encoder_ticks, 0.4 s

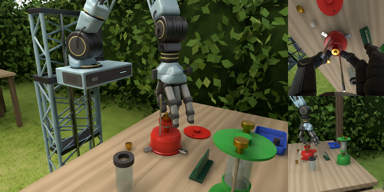R joints -17 26 -29 126 23 34 0, 565 -73 154, 0 0 -100, 87 -49 0, 26, tips 0 -26 174, 30 94 176, 0 23 178, -30 95 176. Torso joints 569. Camera 876 -685 426, -53 79 -31, 83 56 0
1857,2339,1714,3480,2308,2431,2049,26,0,-26,174,30,94,176,0,23,178,-30,95,176,569

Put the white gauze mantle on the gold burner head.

1813,2234,1692,3460,2189,2534,2024,30,0,-27,175,30,119,162,0,26,178,-30,118,162,569
